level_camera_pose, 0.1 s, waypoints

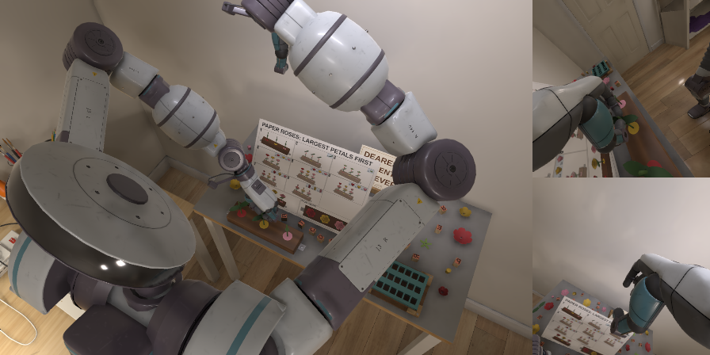R 17 609 767, 0 100 0, 49 0 87, 34, tips 23 21 138, 24 96 140, 9 54 93. L -91 1103 609, 0 100 0, -81 0 59, 0, tips 24 -43 133, 27 -70 135, 9 -56 81. Base. Camera 1200, -6 82 57, 100 8 0
R504652442500600500549500587034t500500500i500500500m500500500 L477776402500600500419500559000t500500500i500500500m500500500 B500500500

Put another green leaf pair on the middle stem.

Rt501499501i500500501 L477779402500600500419500559000t501496499i501504498m500501501
